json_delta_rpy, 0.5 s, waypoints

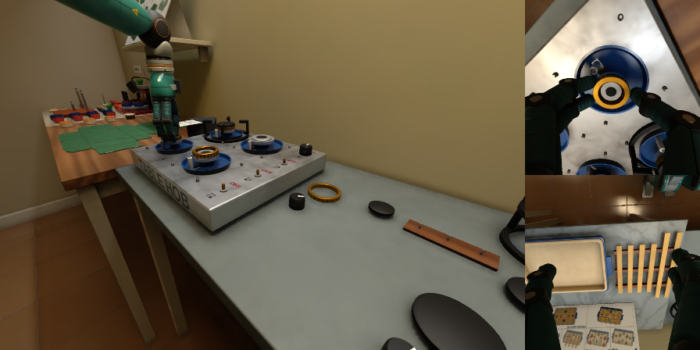R 238 -435 274, 0 0 -100, 0 100 0, 126, tips 0 -75 146, 12 74 147, -12 74 147. L 393 633 97, -1 -1 -100, 65 76 -1, 39, tips 0 28 145, 12 -27 146, -12 -28 146. Base. Head 45 26. Camera 173 65 242, 63 64 -44, 71 -71 0

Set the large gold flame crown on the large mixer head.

{"right": {"position": {"x": -0.1, "y": 0.0, "z": 0.4}}, "left": {"position": {"x": 3.1, "y": -26.5, "z": 32.0}, "rotation": {"roll": -0.2, "pitch": -0.2, "yaw": -0.7}, "grip": 0.67, "thumb": {"thumb_x": 0.0, "thumb_y": 24.1, "thumb_z": 0.0}, "index": {"index_x": 0.0, "index_y": -23.5, "index_z": 0.0}, "middle": {"middle_x": 0.0, "middle_y": -22.7, "middle_z": 0.1}}, "base": {"forward": 0.1, "left": 0.1, "turn_left": 0.0}, "head": {"pan": -0.1, "tilt": 0.0}}
